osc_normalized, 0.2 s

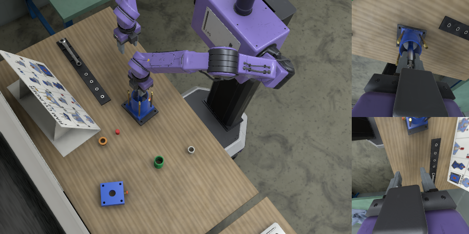R 401 -220 262, 0 0 -100, 100 6 0, 52. L 445 -64 177, 0 0 -100, 13 -99 0, 19. Base. Camera 901 584 1688, -30 -28 -91, -81 59 9

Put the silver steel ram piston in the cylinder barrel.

[0.000, 0.000, 0.000, 0.000, 0.000, 0.000, -0.10, -0.003, 0.000, -0.007, 0.006, 0.011, 0.000, 0.14, 0.000, 0.000, 0.000]
